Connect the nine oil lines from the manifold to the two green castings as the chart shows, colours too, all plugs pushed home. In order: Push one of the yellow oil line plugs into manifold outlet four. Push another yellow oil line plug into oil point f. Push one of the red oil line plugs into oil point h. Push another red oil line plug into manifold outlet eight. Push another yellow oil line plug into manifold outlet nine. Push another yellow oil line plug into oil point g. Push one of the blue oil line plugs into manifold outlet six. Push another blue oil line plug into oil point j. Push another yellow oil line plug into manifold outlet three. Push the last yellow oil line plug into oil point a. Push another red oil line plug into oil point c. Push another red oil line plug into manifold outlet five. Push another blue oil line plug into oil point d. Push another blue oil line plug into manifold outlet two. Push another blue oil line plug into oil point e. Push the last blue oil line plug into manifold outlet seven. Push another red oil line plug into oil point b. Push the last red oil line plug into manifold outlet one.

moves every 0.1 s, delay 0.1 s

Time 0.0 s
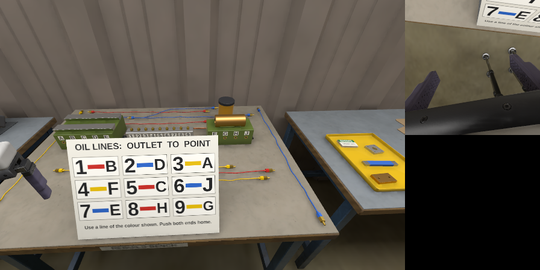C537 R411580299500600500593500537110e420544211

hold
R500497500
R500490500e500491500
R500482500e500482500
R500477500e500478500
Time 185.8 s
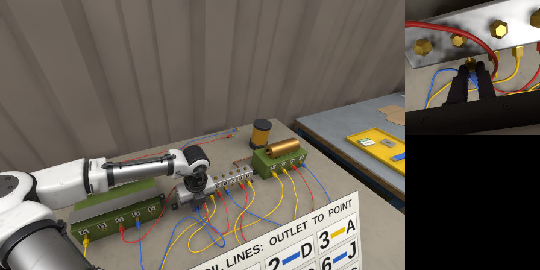C537 R499645335500600501593500537014e422568291

hold
hold
hold
R500500501
R499500503
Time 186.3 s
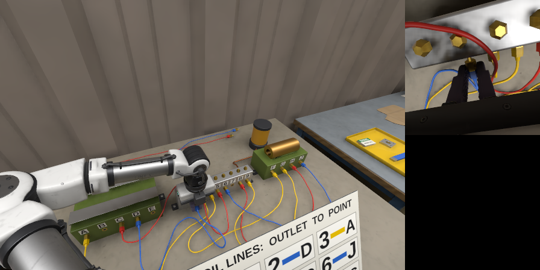C537 R499645336500600501593500537014e422568291

R499500505
R498500508
R497500509e502496502
R497500509e502496502
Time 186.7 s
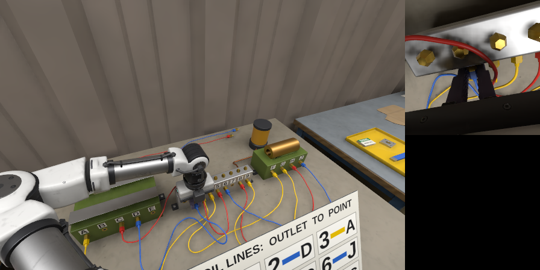C537 R499645338500600501593500537014e423568292

R496500510e502499502
R496500511
R495500512502500501500
hold
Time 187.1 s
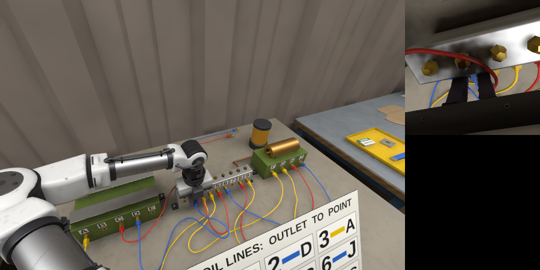C537 R498644340500600500593500536014e423567293

R498500506
R499500502
R500500499
R501500498
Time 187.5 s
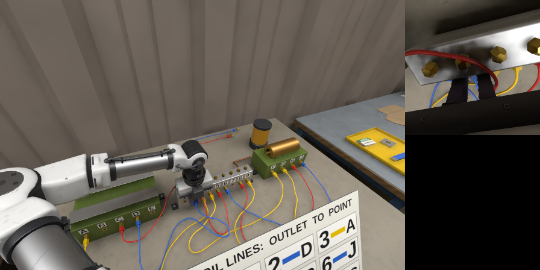C537 R498644340499600501593500537014e423567292

hold
hold
R500499499500500500510
R500499500500500500508
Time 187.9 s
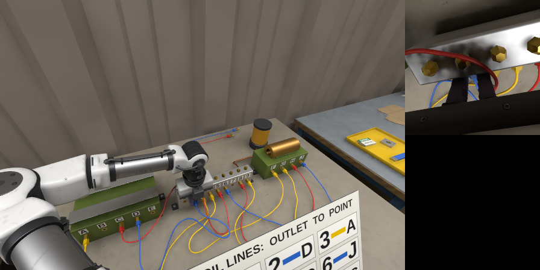C537 R498644340499600502593500537014e423567292

hold
hold
hold
R500500500
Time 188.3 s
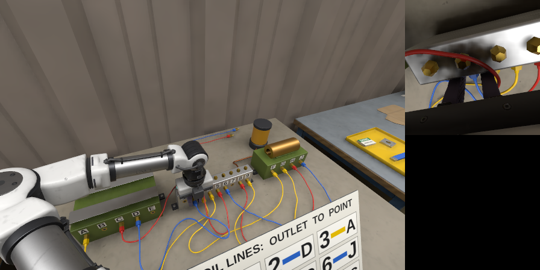C537 R498644340499600502593500537022e423567292

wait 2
R500488499
R500475498500499500500
R498462498499494500500e498480492
R494454501499488500500e499474490
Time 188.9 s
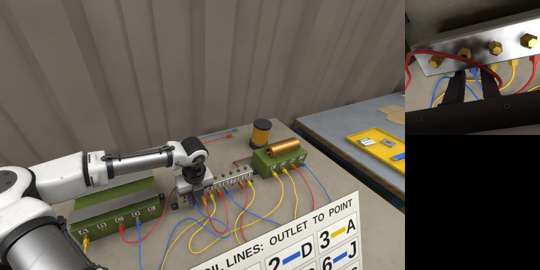C537 R498637339499600502592500538022e423562290

R485456508500485500500e497477486
R476464513500484500500e495484484
R465474518500483500500e494489483
R457483521499482500500e493493483
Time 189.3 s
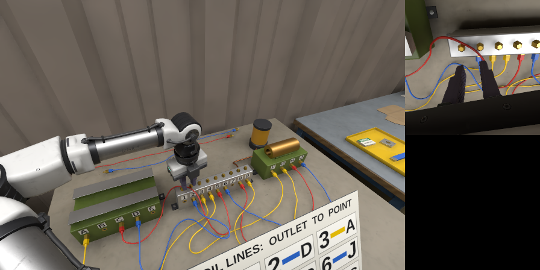C537 R490619343499600502582500558022e421555283

R453490522499482500500e493497485
R452494523500482500500e494500488
R452496523500482500500e495501491
R451498522500482500500e497501494
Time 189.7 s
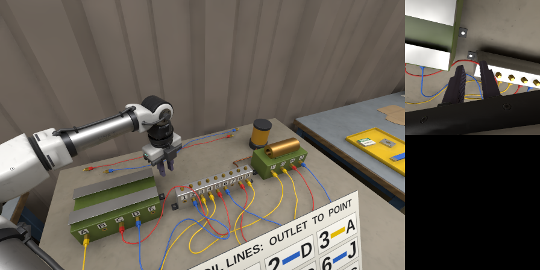C537 R470615353499600500563500578022e419554278

R452499522500482500500e498502497
R452500522501482501500e499503500
R452501522501482501500e501503504
R452501522500482500500e502504507
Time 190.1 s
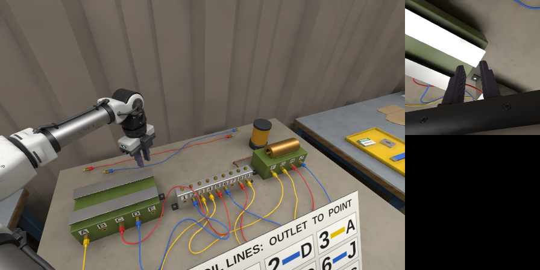C537 R449615363500600500539500592022e418556278

R452503523500482500500e503506510
R452506523501482501500e504508513
R453511522500482501500e506510515
R454515522500483500500
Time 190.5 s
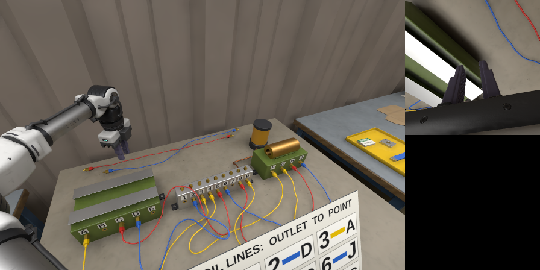C537 R428617373500600500513500599022e420559284

R456521521501483501500
R460528519501482501500
R467535516500482501500
R475539513500484501500
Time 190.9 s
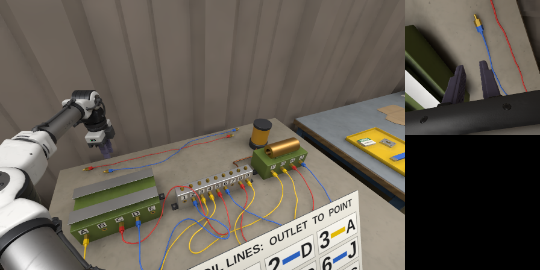C537 R409626381500600500486500599022e424568293

R484535509501490501500e507517513
R492525505501495501500
R497513502
hold
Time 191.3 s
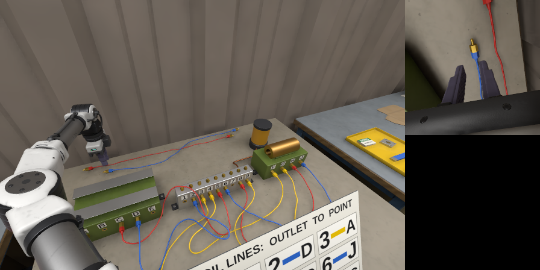C537 R403640384500600500472500596022e426574297

hold
hold
R500509501
R499518502500501499500
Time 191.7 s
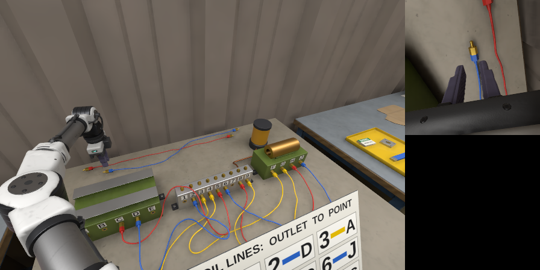C537 R403641385499600500473500596022e426575298

R498526502
R498527502500501500500
R500523501
R500514500
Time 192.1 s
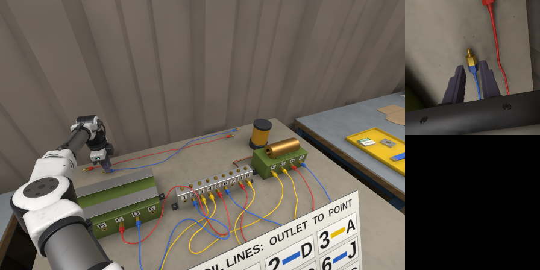C537 R402652385500600500474500597022e428582299

R500507500
R500502500
hold
R499500500500500500477
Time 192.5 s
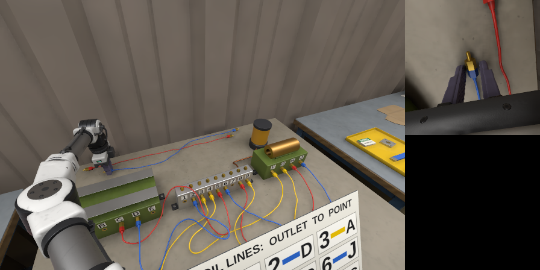C537 R402654385500600500474500597022e428583299

hold
hold
hold
hold
